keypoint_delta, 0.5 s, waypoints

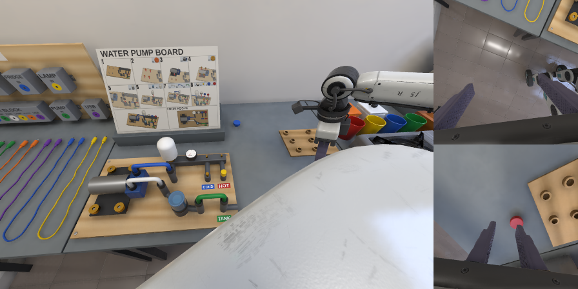R 348 427 307, 23 96 -15, 53 1 85, 40. L -502 240 -104, 0 100 0, 83 0 56, 128. Base. Head -34 49. Camera 510, 0 76 66, 100 0 0

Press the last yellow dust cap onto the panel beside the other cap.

R608531433473478453518478403 L500500500 B500500500
